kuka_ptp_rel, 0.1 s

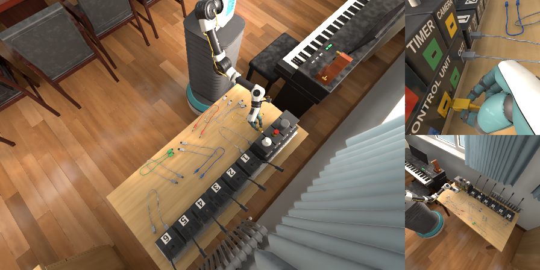R joints 30 8 65 -40 -64 129, 619 -425 50, 71 -14 -69, -25 -97 -7, 5, tips 15 32 124, 15 60 126, 7 45 62, -10 43 56, -22 42 51. Torso joints 325. Base. Camera 603 -1019 1199, -20 28 -94, 81 58 0

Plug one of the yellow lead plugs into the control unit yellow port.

PTP_REL {A1 -0.64, A2 -0.39, A3 -1.14, A4 -3.93, A5 1.65, A6 3.91}
GRIP(0.0)
SET_thumb({thumb_x -1.3, thumb_y -0.3, thumb_z -0.5})
